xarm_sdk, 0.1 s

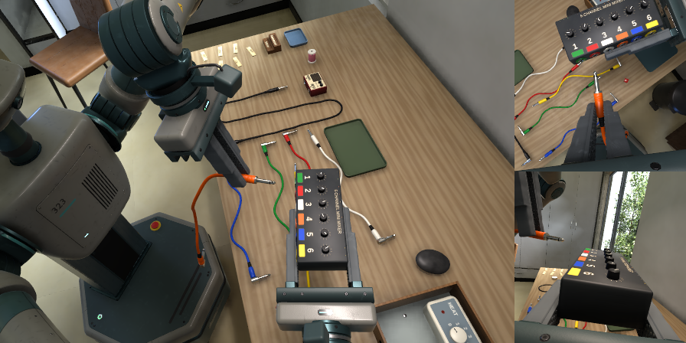R 696 38 1078, -34 94 0, 94 34 2, 70. L 561 43 1134, 25 4 -97, 13 -99 -1, 11. Camera 777 -232 1601, -33 50 -80, 91 38 -14
right.set_servo_cartesian([696.1, 37.8, 1078.0, 88.9, -89.1, -158.9])
right.set_gripper_position(465)
left.set_servo_cartesian([560.9, 43.3, 1134.0, -179.4, -14.4, 7.3])
left.set_gripper_position(76)

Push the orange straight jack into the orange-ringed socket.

right.set_servo_cartesian([695.6, 37.9, 1079.0, 86.5, -89.1, -156.5])
right.set_gripper_position(398)
left.set_servo_cartesian([588.3, -9.1, 1128.1, -179.6, -15.0, 16.8])
left.set_gripper_position(0)
